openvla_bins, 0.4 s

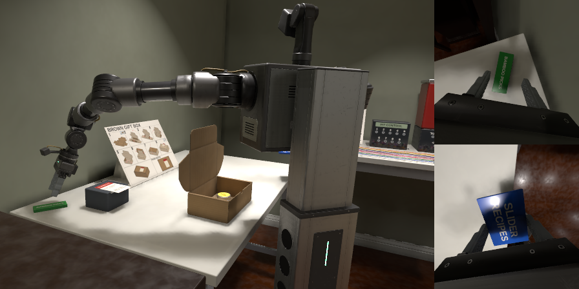R 354 28 1554, -4 98 19, 99 6 -11, 79. L -611 170 1137, -38 93 -4, -56 -19 81, 67. Base. Camera 476, 4 -98 -19

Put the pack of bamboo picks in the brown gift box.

128 128 128 128 128 128 161 123 161 127 128 128 128 156 128 128 128
